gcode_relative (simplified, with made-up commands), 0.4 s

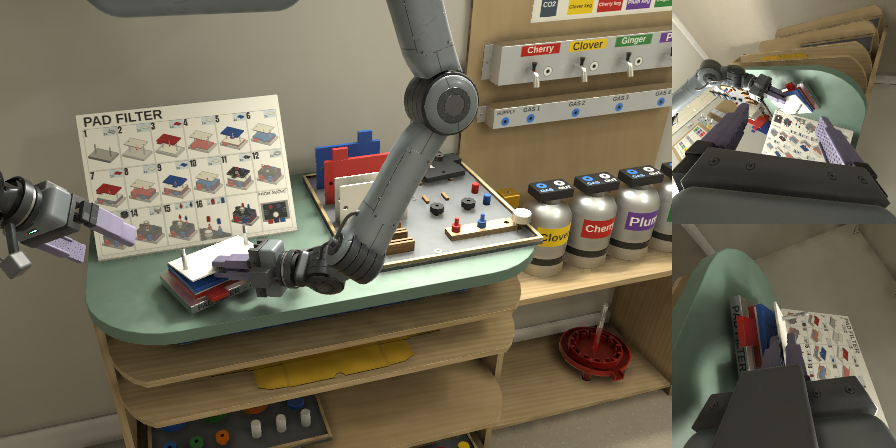R 40 26 67, 40 91 -15, 15 9 98, 11. L -139 175 244, 41 -54 -73, 35 84 -43, 94. Base. Camera -954 -77 735, 85 -9 -51, -12 -99 -1

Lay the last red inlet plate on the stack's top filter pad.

T1 G91 G1 X-9.6 Y-20.8 Z9.0 A-0.4 B1.0 C-0.5 S10.5
